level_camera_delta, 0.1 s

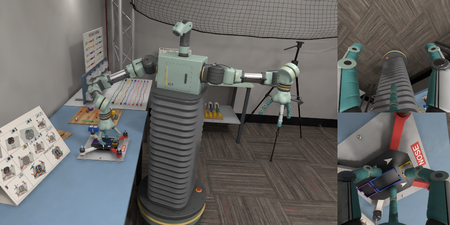R -300 758 1237, 10 99 2, 49 -4 -87, 54, tips 0 -37 137, 30 17 136, -30 16 140. L 589 506 1148, 0 100 0, -20 0 -98, 142, tips 0 82 147, 71 -41 147, -71 -41 147. Base. Camera 810, 3 41 91, 100 -6 0

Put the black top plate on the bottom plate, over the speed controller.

R500504500501500499511t500495500i500500500m490509502 L500500499500500500500 B500500500
